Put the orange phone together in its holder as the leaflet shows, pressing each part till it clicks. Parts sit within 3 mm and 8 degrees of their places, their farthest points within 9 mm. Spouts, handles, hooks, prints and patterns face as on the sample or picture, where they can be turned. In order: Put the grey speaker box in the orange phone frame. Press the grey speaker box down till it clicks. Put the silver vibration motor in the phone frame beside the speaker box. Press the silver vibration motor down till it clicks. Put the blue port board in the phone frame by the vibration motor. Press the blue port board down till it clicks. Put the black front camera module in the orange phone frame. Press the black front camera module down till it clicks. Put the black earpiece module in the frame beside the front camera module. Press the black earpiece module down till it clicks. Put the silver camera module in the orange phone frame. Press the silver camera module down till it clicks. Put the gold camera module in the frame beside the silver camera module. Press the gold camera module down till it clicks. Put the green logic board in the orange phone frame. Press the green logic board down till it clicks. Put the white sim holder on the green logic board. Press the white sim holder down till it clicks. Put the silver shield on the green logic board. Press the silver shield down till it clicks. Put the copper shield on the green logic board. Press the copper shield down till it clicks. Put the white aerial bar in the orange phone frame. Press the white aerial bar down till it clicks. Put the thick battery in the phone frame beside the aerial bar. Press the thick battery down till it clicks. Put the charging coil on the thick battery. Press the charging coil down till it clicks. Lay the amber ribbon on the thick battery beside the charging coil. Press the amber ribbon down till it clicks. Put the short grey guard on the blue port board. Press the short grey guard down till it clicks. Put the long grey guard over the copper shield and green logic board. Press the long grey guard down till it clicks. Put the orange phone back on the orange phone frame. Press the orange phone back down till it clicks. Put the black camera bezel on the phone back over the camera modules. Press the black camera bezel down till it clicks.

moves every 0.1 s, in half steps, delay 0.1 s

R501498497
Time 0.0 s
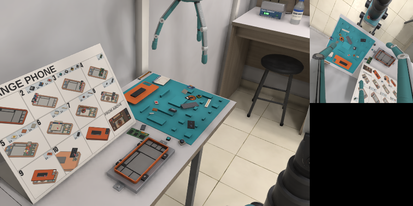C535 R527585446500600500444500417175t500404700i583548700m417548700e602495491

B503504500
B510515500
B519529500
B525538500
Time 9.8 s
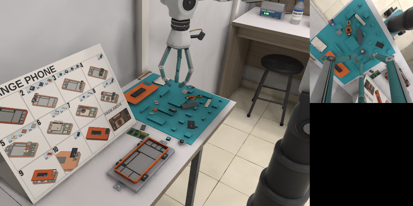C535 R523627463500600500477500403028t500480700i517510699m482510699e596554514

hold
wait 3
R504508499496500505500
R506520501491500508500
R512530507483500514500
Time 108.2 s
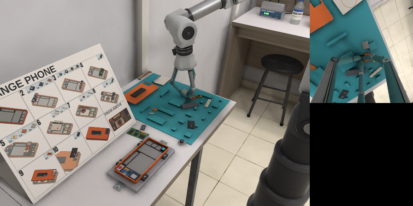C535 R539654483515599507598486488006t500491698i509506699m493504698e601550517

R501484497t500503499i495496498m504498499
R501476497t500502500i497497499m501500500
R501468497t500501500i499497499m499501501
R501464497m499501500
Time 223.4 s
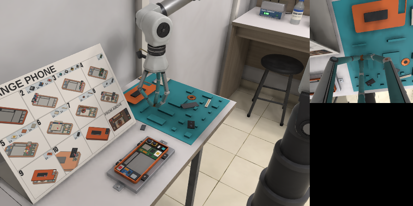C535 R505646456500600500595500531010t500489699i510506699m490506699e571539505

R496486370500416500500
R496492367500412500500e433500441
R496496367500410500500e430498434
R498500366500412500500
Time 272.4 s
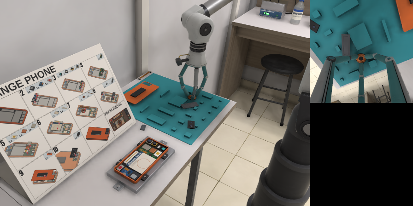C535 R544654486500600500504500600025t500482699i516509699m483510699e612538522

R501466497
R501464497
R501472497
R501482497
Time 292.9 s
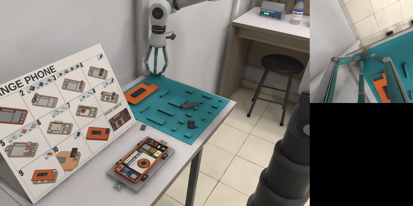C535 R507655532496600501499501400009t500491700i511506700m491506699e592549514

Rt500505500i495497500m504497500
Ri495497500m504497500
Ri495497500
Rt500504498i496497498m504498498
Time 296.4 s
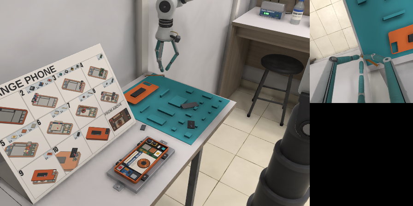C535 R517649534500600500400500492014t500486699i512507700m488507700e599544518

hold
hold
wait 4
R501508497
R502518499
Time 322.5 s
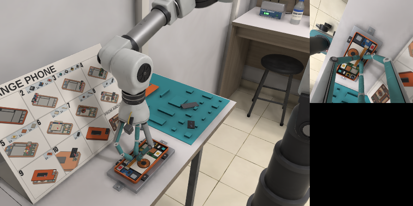C535 R489650394500600500420500560014t500488699i512507700m488507700e537544461

R501468497t500501500i498499500
R501478497m501499500
Rt500503499
hold
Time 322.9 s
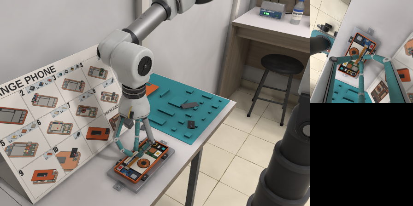C535 R489645394500600500420500560015t500485700i512507700m488507700e537541462

hold
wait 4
R501502497t500505500i495497500m505497500
R502506496
R504512495t500505500i495497500m505497500
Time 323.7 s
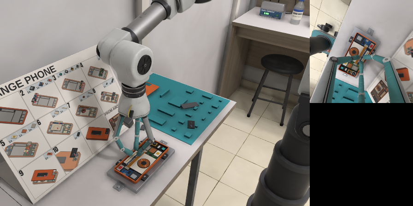C535 R489644394500600500420500560011t500488699i510506700m489506700e537541462

R504514495t500505500i495497500m505497500
R504514495t500505500m505497500
R502512496t500501500i497498499m503499499
R502512496t500506498i492495497m508496497
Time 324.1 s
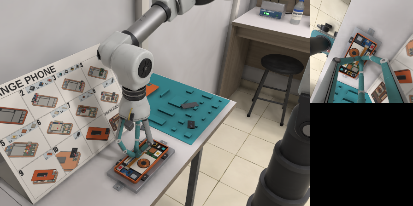C535 R490647394500600500420500560000t500494700i505503701m494503701e537542462

R501514497
R502522499498500501500m508495497
R502528499
R502534499m508496497
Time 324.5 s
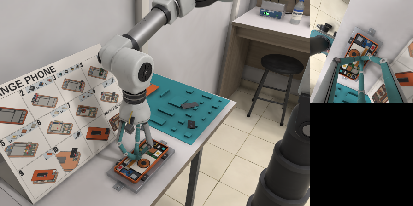C535 R490649393500600500420500560000t500494700i505503700m495503700e537544461

R503544498
R502546499t500509496i488493495m512493495
R502544499t500512496i484490494m517490494
hold
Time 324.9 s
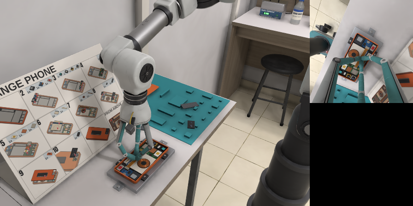C535 R490650393499600499420500560000t500495699i505503699m495503699e537545461

Rm516491495
hold
hold
R502516499t500509497i486492495m513492495
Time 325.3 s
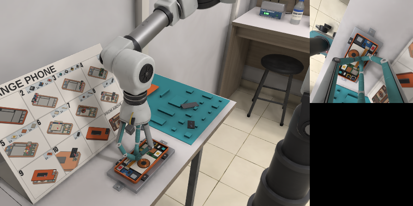C535 R490650393499600499420500560000t500495698i504503698m496502698e537545461

R501492502t500501499i496497498m504498498
R505478514502502499500t500492501i506503501m494503501
R507466532t500489501i510505501m490506501
R510460561500504500500
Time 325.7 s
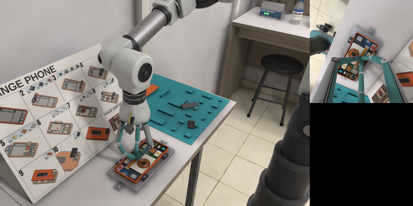C535 R490649394500600500420500560000t500493698i506503699m494503698e537544461

R514464587500506500500
R516472608500508500500m499501500
R514478616500508500500
R515484618500508500500
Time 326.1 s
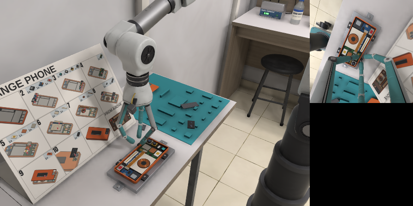C535 R491643409499600500422500563020t500484699i514508700m486508699e542539473

R514488616502508499500e549480575
R514494612502508499500
R514498602501508497500
R512502581
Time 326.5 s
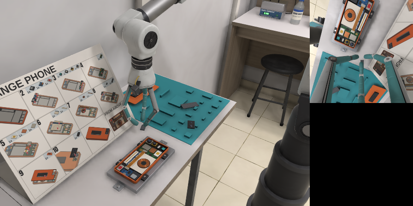C535 R493642426499600500425500566020t500484699i514508700m486508699e550536486

R507504560500504500500
R504504534
R503502515
hold
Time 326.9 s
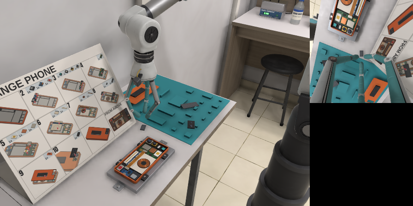C535 R495643438500600499427500568020t500484699i514508700m486508699e556536493

hold
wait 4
R499536498
R499568498
R501576497
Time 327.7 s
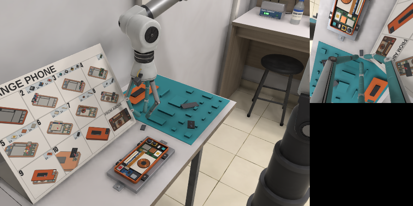C535 R495644438500600500427500568020t500484699i514508700m486508699e556536493

R501556497
R501532497
R501516497
hold
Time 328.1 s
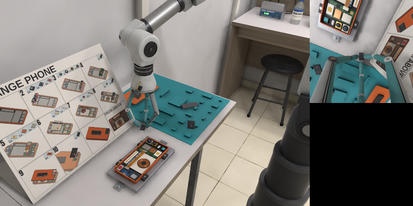C535 R495654438500600500427500568020t500484699i514508700m486508699e555543491

hold
hold
hold
Rt500505500i496498500m504498500
hold
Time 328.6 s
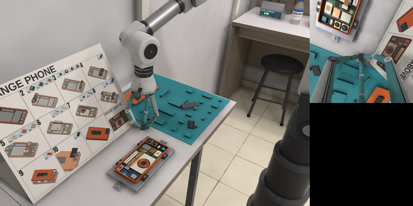C535 R495655438500600500427500568019t500484699i514508700m486508699e555544491

Rt500505500i496498500m504498500
Rt500502499i497498499m502498499
Rt500505498i492495497m507496497
R501500497t500508497i489494496m510494496
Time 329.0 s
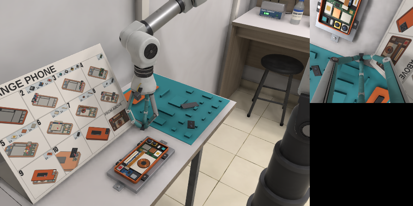C535 R495655438500600500427500568011t500489699i510506700m490506699e555543491

Rt500507498i491494497m508496498
hold
hold
R501496497t500508498i489493496m509495497
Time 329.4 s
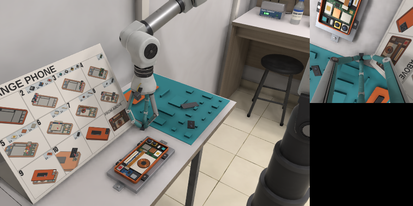C535 R495655438500600500427500568008t500490699i510506699m492505699e555543491

R501490497
R501482497t500506498i491494496m507496497
R501472497t500505498i493495497m505497498
R501466497
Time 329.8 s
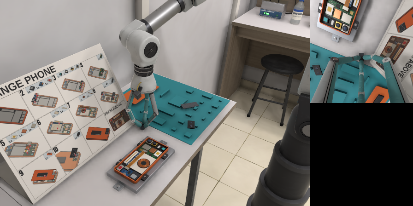C535 R495654438500600500427500568008t500490699i510506700m492505699e555543491

R501464497
R501472497
hold
hold
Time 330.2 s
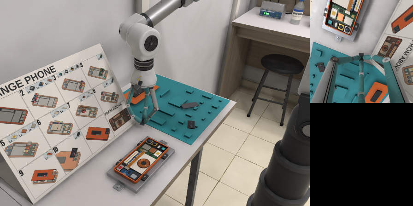C535 R495649438500600500427500568008t500490699i510506700m492505699e556540492

hold
hold
R498488482502512499500
R494480463502526499500
R489476437500550500500
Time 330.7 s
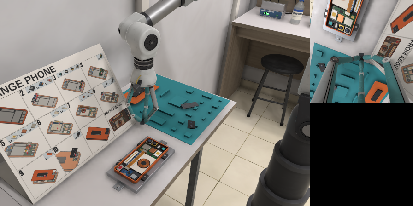C535 R495648437500600500429500570008t500490699i510506700m492505699e556540492

R485478418500570500500e462492456
R484482409500584500500
R483486408500590500500
R484490409500592500500t500506498i491494496m507496497
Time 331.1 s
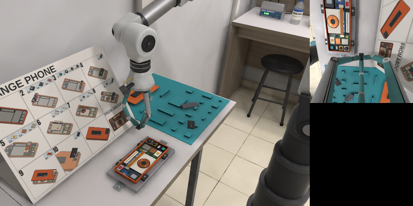C535 R493645427500600500454500589008t500490699i510506700m492505699e550538485

R484494409500594500500t500507498i490494496m508496497
R485496411501594502500m509495496
R485498411501594502500
R485498411501594502500t500507498i491493496
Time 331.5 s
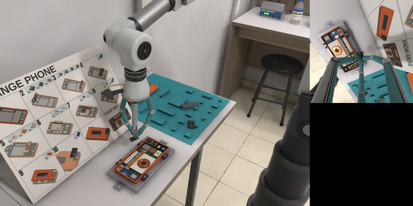C535 R489644411500600500511500599000t500493698i506504698m496502697e543539476

R485500411500594500500t500497501i503501501m495503502
R484502409500594500500i503501502
R484502409500592500500
R484504409500588500500
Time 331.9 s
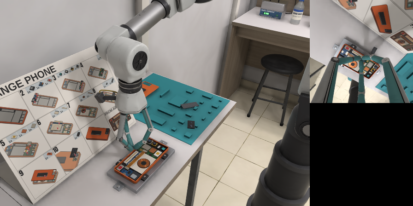C535 R487644398500600500554500584004t500491699i507504699m493504698e538541464

R487508414501582502500
R489510427501566502500
R490510444501548502500
R495508465
